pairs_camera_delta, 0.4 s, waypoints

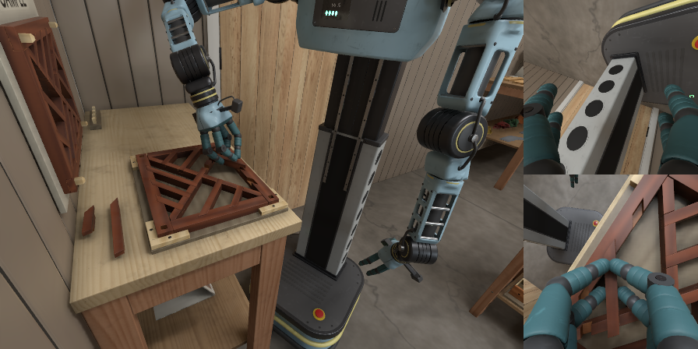R -81 -46 636, 33 86 39, -46 50 -73, 0, tips 19 -8 130, 19 5 131, -19 15 131, -19 -12 131. L 398 274 859, 0 37 93, -83 52 -21, 112, tips 19 66 131, 19 -66 131, -19 -66 131, -19 66 131. Base. Camera 1220, 6 -85 -52

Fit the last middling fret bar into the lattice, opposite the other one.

R: position x=-1 y=+10 z=+7 rotation rx=+0.0 ry=+0.0 rz=+0.1 thumb thumb_x=+0 thumb_y=+2 thumb_z=+0 index index_x=+0 index_y=-4 index_z=-2 middle middle_x=+0 middle_y=-5 middle_z=-2 ring ring_x=+0 ring_y=+5 ring_z=-2 | L: position x=+0 y=+0 z=+0 rotation rx=+0.0 ry=+0.1 rz=+0.0 thumb thumb_x=+0 thumb_y=+0 thumb_z=+0 ring ring_x=+0 ring_y=+0 ring_z=+0 | base forward=+0 left=+0 turn_left=+0.0
